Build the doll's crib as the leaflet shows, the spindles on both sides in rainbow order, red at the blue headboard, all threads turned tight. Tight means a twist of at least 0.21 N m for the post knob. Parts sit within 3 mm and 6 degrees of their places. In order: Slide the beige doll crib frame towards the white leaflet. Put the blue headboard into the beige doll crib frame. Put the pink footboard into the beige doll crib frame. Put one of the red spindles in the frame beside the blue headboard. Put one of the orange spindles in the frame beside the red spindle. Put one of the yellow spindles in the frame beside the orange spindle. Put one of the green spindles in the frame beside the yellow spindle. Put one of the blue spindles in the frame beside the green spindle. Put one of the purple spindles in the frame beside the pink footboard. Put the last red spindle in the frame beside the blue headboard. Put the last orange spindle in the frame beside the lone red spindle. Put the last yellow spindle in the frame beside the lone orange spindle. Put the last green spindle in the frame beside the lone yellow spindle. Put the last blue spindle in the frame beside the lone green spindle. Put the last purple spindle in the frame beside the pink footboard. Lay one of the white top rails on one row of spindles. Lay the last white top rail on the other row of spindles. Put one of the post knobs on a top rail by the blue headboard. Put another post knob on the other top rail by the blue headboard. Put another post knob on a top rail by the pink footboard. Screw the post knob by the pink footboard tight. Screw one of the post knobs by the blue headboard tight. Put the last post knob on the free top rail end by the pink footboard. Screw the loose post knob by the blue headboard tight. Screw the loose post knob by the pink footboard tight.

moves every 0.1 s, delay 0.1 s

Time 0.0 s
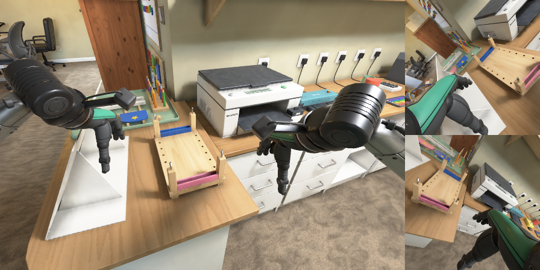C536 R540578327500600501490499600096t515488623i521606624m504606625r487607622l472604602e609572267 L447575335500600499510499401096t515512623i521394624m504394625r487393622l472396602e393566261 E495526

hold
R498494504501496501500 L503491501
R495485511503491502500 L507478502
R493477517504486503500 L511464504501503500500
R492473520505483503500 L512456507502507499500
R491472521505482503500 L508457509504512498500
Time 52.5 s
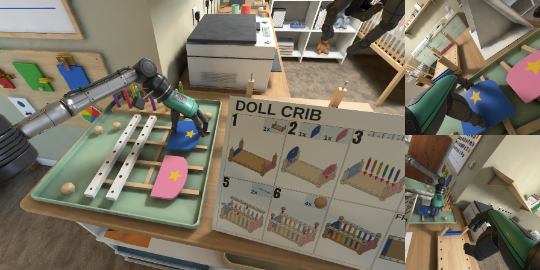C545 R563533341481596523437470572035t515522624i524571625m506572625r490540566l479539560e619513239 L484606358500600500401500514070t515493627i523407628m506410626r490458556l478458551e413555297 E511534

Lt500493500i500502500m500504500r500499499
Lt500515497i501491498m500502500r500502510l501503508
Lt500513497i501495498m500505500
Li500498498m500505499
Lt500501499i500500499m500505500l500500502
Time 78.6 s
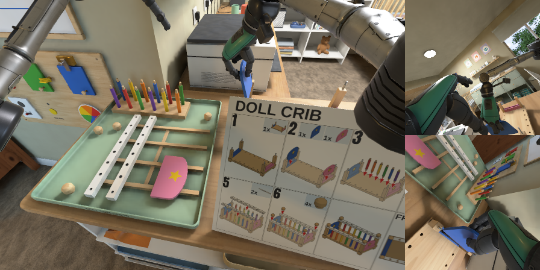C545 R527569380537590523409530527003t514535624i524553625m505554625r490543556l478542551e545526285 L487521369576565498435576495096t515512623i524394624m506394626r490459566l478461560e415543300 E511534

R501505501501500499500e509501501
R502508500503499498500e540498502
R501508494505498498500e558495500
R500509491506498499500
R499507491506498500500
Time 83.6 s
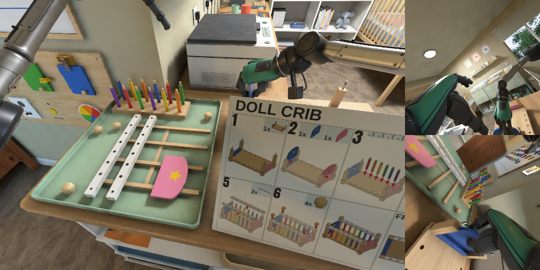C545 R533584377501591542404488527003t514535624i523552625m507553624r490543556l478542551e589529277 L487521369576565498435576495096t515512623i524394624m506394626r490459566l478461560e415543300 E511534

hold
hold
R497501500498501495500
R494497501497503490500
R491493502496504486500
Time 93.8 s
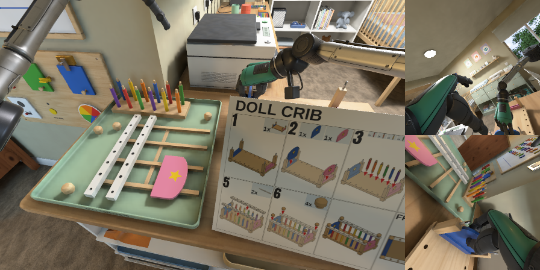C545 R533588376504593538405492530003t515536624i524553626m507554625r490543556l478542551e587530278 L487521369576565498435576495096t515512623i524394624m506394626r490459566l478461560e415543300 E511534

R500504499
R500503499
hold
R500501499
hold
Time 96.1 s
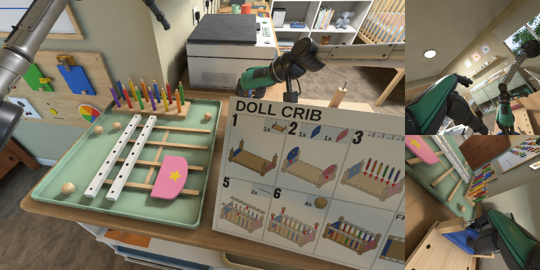C545 R533590376504592538405492530003t515536624i524553626m507554625r490543556l478542551e582521279 L487521369576565498435576495096t515512623i524394624m506394626r490459566l478461560e415543300 E511534

Rt503510497i499495498m499495498 L499510492500501504500t500496501i500504501m500504500
R500500499t500502500i500499500m500499500 L497521483501502509500t500494502i500506502m500502500
Rt500499500i500501500m500501500 L494533474502503513500t500497501i500503501
Rt500499500i500501500m500502500e502503500 L493538469502504515500m500502500
R500500500t501498500i500502500m500502500 L493542467502504517500m500502500
R500496500t501498500i500503500m500503500e504503499 L493542467502504517500e474502481
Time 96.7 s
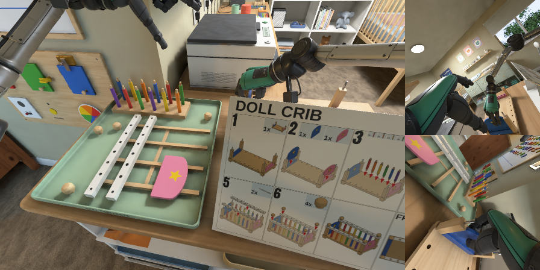C545 R533590376504593537405493529008t514533625i524555626m507556625r490543556l478542551e582522279 L484538357560580497420560500095t515508624i523399626m506398625r490459566l478461560e404547293 E511534

R500477500t501493500i499510500m500508500r500499502l500499502e506496496 L494542467502504517500
R501456499t500489500i500515500m500513500r500499504l500499503e509489493 L493543466502504517500
R504443496500502502500i500513499m500512500r500497505l501498506e514484489 L494543466502504517500
R509445489498504503500t500496499r500499506l501499503e518483486 L494544466502504518500
R518452480497508506500t500499500l500500502e529484479 L494543466502504518500
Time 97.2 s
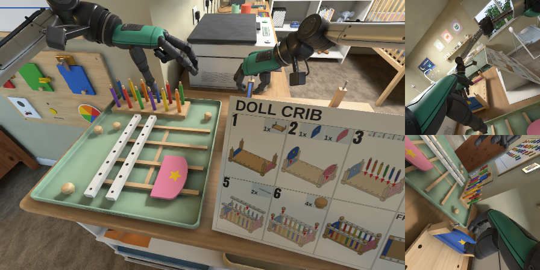C545 R534573375503593537405491531033t515523625i524570625m507570625r490540561l478540555e588517275 L480558341537593498407537507095t515508624i523398625m506398625r490459566l478461560e393547283 E511534

R526458472495511509500r500501503l500500502e537485470 L494544466502505517500
R530463467494513511500m499500500r500500502e538483464 L495544467501504517500
R530462466494514512500l500500502 L495545468501504516500
R530463466494514511500r500499501 L495546473501503514500
R530464466494513511500l500500501 L496546479501503511500
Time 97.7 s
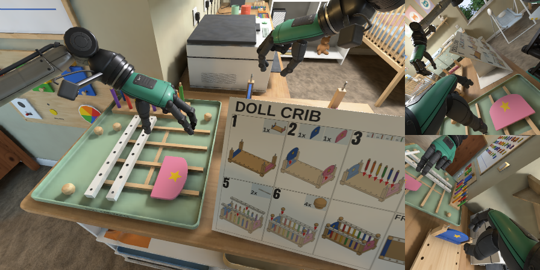C545 R548551359494595530418478553035t515522625i524571625m506572625r490540565l478540558e606509258 L476584324506600499401506515095t515508624i523398625m506398625r490459566l478461560e388548277 E511534

R529465467494513511500l501499501 L498541488501502507500
R528467469494512510500e520493462 L499534495
R524471473495510509500e514494469 L499523499
R519476478496508507500e512500475 L499514500
R512484486497506505500e509505485 L500507500
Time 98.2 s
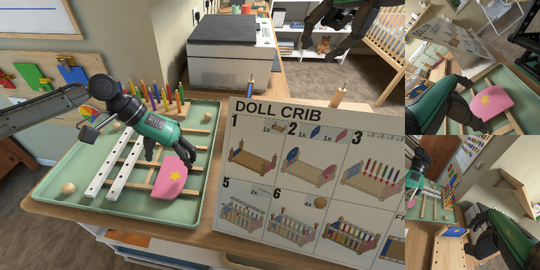C545 R561535344483595524434471569035t515522625i524572625m506572625r490540566l479539559e616506240 L475599321500600500401500517095t515508624i523398625m506398625r490459566l478461560e387551276 E511534

R508490492498504503500e506506492
R504497496e502502497 L500501500
R502498498e500499499 L500500500
R500498499499500500500e500500500
R500499499
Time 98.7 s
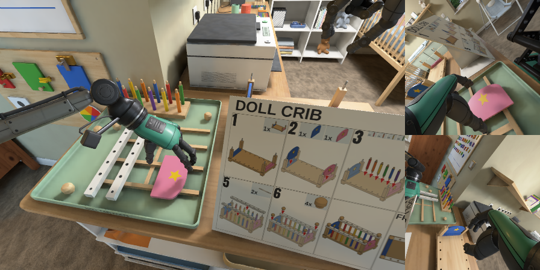C545 R563532341481595523437470572035t515522625i524572625m506572625r490540566l479539559e617507237 L475599320500600500401500517095t515508624i523398625m506398625r490459566l478461560e387551275 E511534

L500500500
hold
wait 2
L500506499500498499500
L500513498500496499500
L500519498500496499500
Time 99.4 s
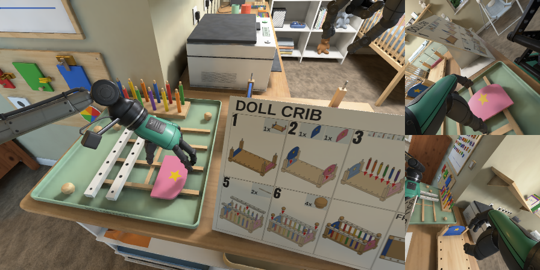C545 R563532341481596523437471572035t515522625i524572625m506572625r490540566l479539559e617508237 L475601320501600500401501515095t515508624i523398625m506398625r490459566l478461560e387552275 E511534

L500520499
L500518499
L500513500
L500510500
L500509500
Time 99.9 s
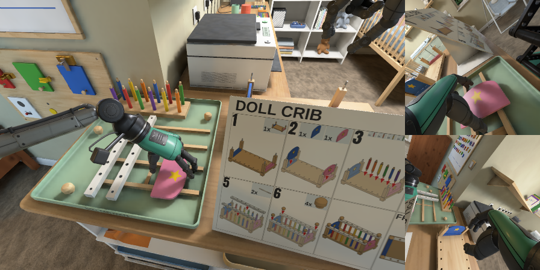C545 R563532341481596523437471572035t515522625i524572625m506572625r490540566l479539559e617508237 L475609320501600500401501512095t515508624i523398625m506398625r490459566l478461560e387554274 E511534

L500509500
L500508500
hold
hold
Lt500497501
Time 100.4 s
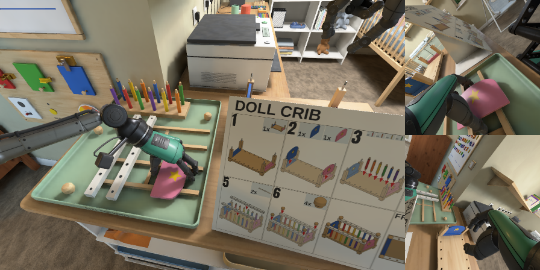C545 R563532342481596523437470572035t515522625i524572625m506572625r490540566l479539559e617508238 L475612320500600500401500512096t515510624i523398625m506398625r490459566l478461560e387555275 E511534

L498505500
hold
L498502500t500494501i500505500m500505500
L498497500
L499495500i500504500m500505500
Lt500495500i500504500m500505500
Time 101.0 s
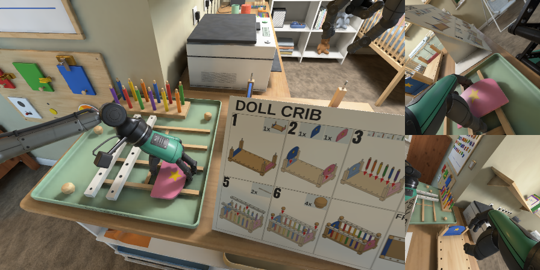C545 R563532341481596523437471572035t515522625i524572625m506572625r490540566l479539559e617508237 L475611320500600500401500512086t515504625i523404626m506403625r490459566l478461560e387554274 E511534

Lt500496500i500504500m500505500
Li500504500m500505500
Lt500496500i500504500m500505500
Lt500496500i500504500m500505500
Lt500498500i501500500m500501500
Lt500491501i500503500m500503500r500500498l501499499
Lt500484501i500506500m500506499r500500497l501500497
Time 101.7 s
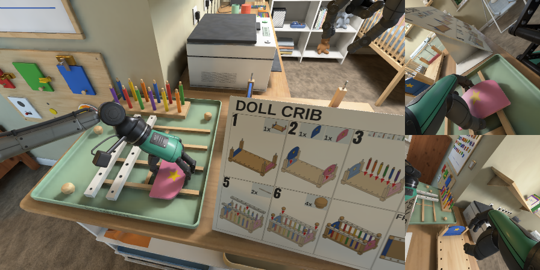C545 R563532341481596523437471572035t515522625i524572625m506572625r490540566l479539559e617508237 L475611320501600500401501512076t515500625i524409625m506409625r490459565l479461559e387554274 E511534

Lt500482501i499508501m500508499r500500497l501500497
Lt500482500i499509500m500510499r500500497l501500497
L500499500t501482500r500500497
L500496500r500500497l500500498
L500492500r500500497l500500498
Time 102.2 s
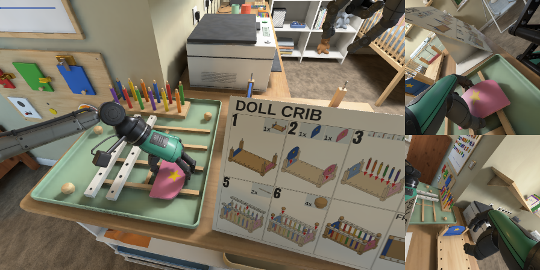C545 R563532341481596523437471572035t515522625i524572625m506572625r490540566l479539559e617508237 L475610320501600500401501512074t515499625i523410625m506410625r490460561l479461555e387554274 E511534

L500489500
L500489500r500499497l500499498
L500491500
L500493499
L500495499r499499499l500499499
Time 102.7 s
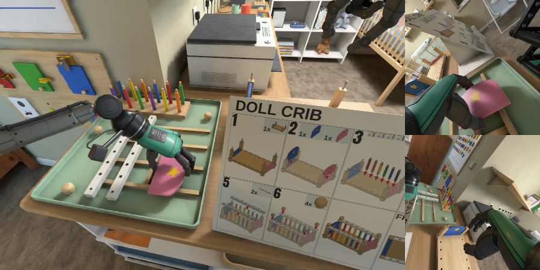C545 R563532341481596523437471572035t515522625i524572625m506572625r490540566l479539559e617508237 L475606320501600500401501512074t515499625i523410625m506410625r490459557l479460552e387553274 E511534

L500497500
hold
Lr500499499l500499499
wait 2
R494499501503495501500 L500485499e499492501
R488498503505490501500 L501470500
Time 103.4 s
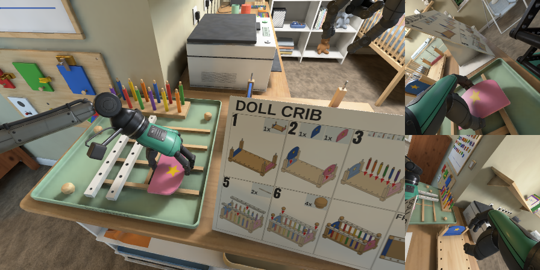C545 R563532341481596523437470572035t515522625i524572625m506572625r490540566l479539559e617508238 L475605320501600500401501512074t515499625i523410625m506410625r490457556l478458551e387552274 E511534

R484497505507486501500 L503455503500499498500
R483498506508485501500 L507451506499499495500
R482498506508484502500 L514452514499499490500
R481497506508484502500 L522459520499498486500
R482497506508484501500 L526467525500497483500
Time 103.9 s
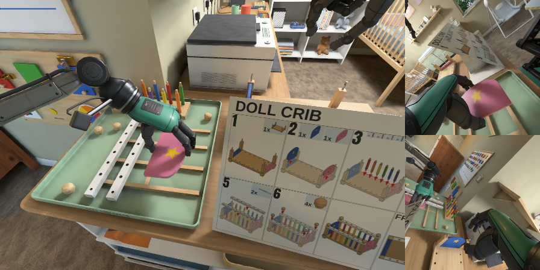C545 R554531344473592529423461550035t515522625i524572625m506572625r490540566l479539559e616513245 L480584324510599499401510511074t515499625i523410625m506410625r490457556l478458551e389550278 E511534

R481497506508484501500e494516520 L527472526500497481500
R482497505508484502500e493519522 L527476527500497480500e514508514
R482498506507485502500e491519522 L528477526499497481500e508504508
R482498506508485501500e489517523 L528477527499497481500e519511514
R482497506508484501500e486515523 L528476526500497481500
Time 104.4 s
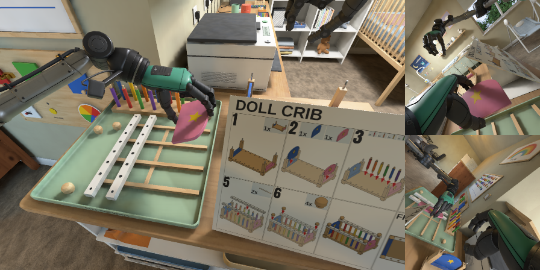C545 R544530347463587532413455522035t515522625i524572625m506572625r490540566l479539559e611520255 L495569337541591500409541505074t515499625i523410625m506410625r490457556l478458551e396553285 E511534

R483498505507485501500e485517523 L528478526500497481500
R484498505506486502500e484514522 L527478526500497481500
R488499504505490501500e487511517 L528479526500497481500
R492498503504494501500e491507511 L528478526500496481500
R496498501502497500500e494505507 L529478525500496481500
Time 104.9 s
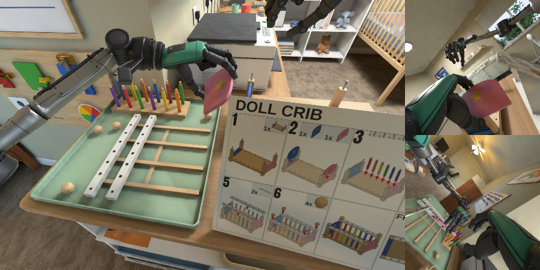C545 R536528350454583532412453496035t515522625i524572625m506572625r490540566l479539559e605526264 L511556352571570502430571501074t515499625i523410625m506410625r490457556l478458551e410561292 E511534

Re497504503 L528479524500497482500
L525482522499497484500
L521484518499498486500
L515489513500498490500
L510492508501498494500
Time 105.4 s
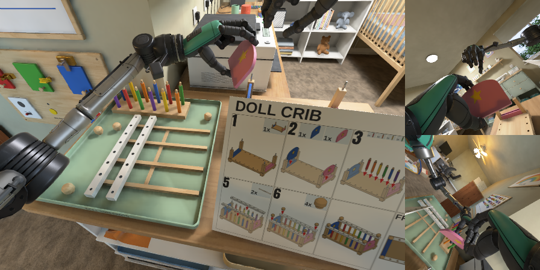C545 R536529350453583532412453495035t515522625i524572625m506572625r490540566l479539559e604528265 L523547362586551504450586497074t515499625i523410625m506410625r490457556l478458551e426567297 E511534

L505496504500499497500
hold
L500499500500500499500
hold
hold
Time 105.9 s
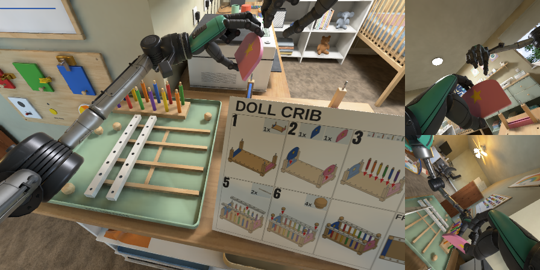C545 R536529350453583532412453495035t515522625i524572625m506572625r490540566l479539559e604528265 L525546364588547505453588497074t515499625i523410625m506410625r490457556l478458551e428567297 E511534

R496508502502501501500 L500499499
R491517505504503501500
R488525508504503501500
R486526510503502501500
R487524510
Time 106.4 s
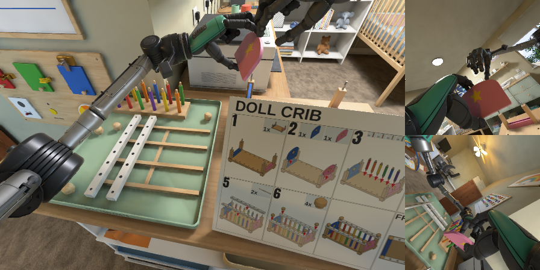C545 R532536353453581537413452495035t515522625i524572625m506572625r490540566l479539559e604533266 L525546364588547505453588497074t515499625i523410625m506410625r490457556l478458551e428567297 E511534

R488519508
R492513506
R495508503
R498504502
hold
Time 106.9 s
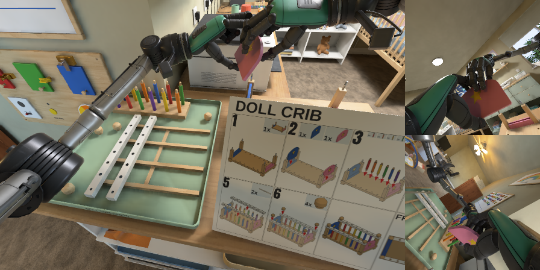C545 R528543356453580537413451495035t515522625i524572625m506572625r490540566l479539559e602536268 L525546364588547505453588497074t515499625i523410625m506410625r490457556l478458551e428567297 E511534

hold
hold
Rt500506499i500496500m500495500
hold
Rt500505500i500496500m500495500
Rt500503500i500496500m500495500
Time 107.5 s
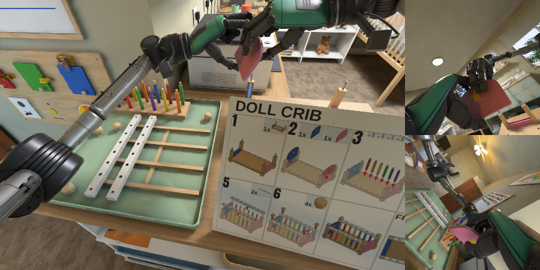C545 R528543357453580538413451495025t515528624i524568625m506567625r490540566l479539559e602536268 L525546364588547505453588497074t515499625i523410625m506410625r490457556l478458551e428567297 E511534

Rt500503500i500496500m500495500
Rt500504500i500496500m500495500
Ri500496500m500495500
Rt500503500i500496500m500495500
Rt500504500i500496500m500495500
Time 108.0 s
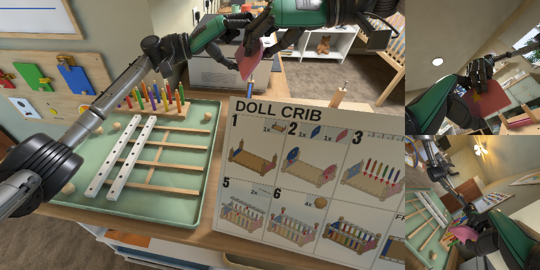C545 R528543357453580538413451495012t515533624i524561625m506558625r490540566l479539559e602536268 L525546364588547505453588497074t515499625i523410625m506410625r490457556l478458551e428567297 E511534

Rt500504500i500496500m500495500
Rt500504500i500496500m501500500
Rt500504500i500496500
Rt500499500i500495500m500501499
Rt500502499i499499500m499497499
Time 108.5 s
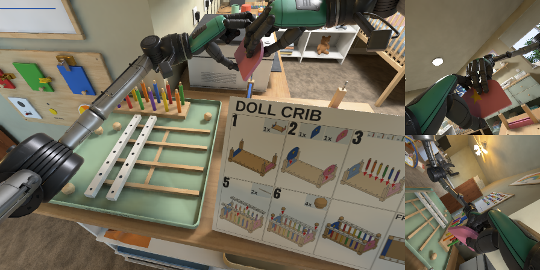C545 R528543357453580538413451495006t515536625i524556626m507558626r490540566l479539559e602536268 L525546364588547505453588497074t515499625i523410625m506411625r490457556l478458551e428567297 E511534

Rt501510497i499497498m499494498r500501499l500500499
Rt502517494i498495497m500492497r500500497l500500497
Rt502517494i498493497m500492496
Ri498492497m499491496r500500497l501500497
Rr500500497
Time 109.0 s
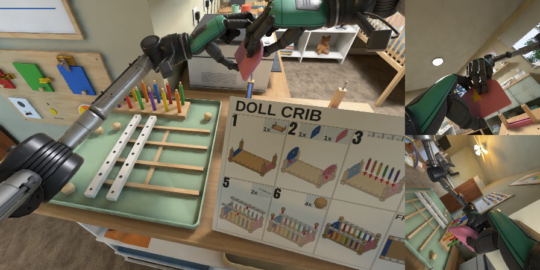C545 R528543357453580538413451495003t515538624i523556625m506556625r490540562l479539556e602536268 L525546364588547505453588497074t516499625i523410625m506411625r490457556l478458551e428567297 E511534

Rr500500497l501501498
Rr500500497l500500498
Lt500486501i500507501m500507500
Rr500501497l500500498 Lt500495500i500502500m500502500
R500499499 Lt500501500i500499500m500499500
Lt500501500m500499500
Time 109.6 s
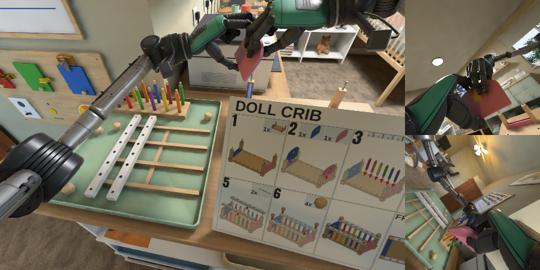C545 R528543357453580538413451495003t515538624i523556625m506556625r491540558l479540553e602536268 L525546364588547505453588497076t515500624i523409625m506410625r490457556l478458551e428567297 E511534

Rt501515494r499501499l500501499 Lt500501500i500498500m500498500
Lt500502500i500497500m500497500
Lt500505500i500493500m500493500r500501502l500501501
Rr500502499l500501499 Lt500509499i500493501m500489500r500503503
Lt500506500r500502506l501502505
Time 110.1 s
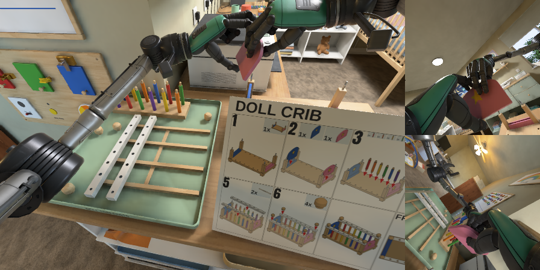C545 R528543356453580538413451495003t515538624i523556625m506555625r490541557l478541551e602536268 L525546364588547505453588497088t515506624i523403625m506404625r490458557l478459551e428567297 E511534

Lt500502500i500496500r500501504l501501503
Lr500500503l501501505
Lr500500502l500501504
R500499500 L496498499r500500502l500501504
L481490499r500500502
